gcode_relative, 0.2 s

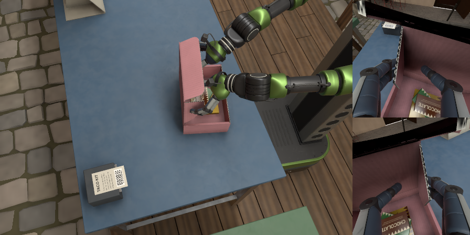R 605 -58 183, 75 -28 -60, -36 -93 -1, 41, tips 0 -28 145, 12 30 147, -12 30 147. L 625 126 183, 79 10 -60, 14 -99 1, 41, tips 0 29 146, 12 -29 147, -12 -29 147. Base. Camera 767 598 1105, -7 -42 -90, -99 17 0

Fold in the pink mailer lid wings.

T1 G91 G1 X0.5 Y0.8 Z0.0 A0.0 B0.0 C0.0 S36.8
T1 M100 (middle) 0.0 -1.2 -0.1
T2 G91 G1 X0.1 Y-0.9 Z-0.2 A0.1 B-0.1 C-0.2 S37.5
T2 M100 (middle) 0.0 1.2 -0.9
